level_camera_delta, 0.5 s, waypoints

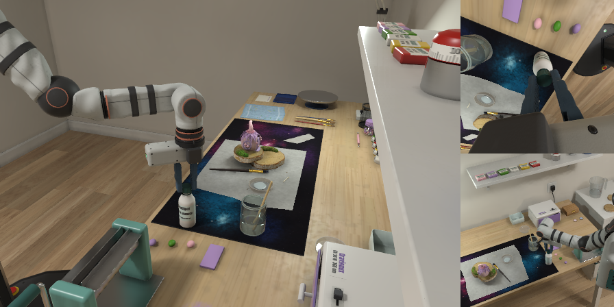R -87 463 738, 0 100 -1, -93 -1 -37, 25. Camera 585, 1 45 89, 100 -2 0

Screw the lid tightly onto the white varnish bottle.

R500510495501544500476
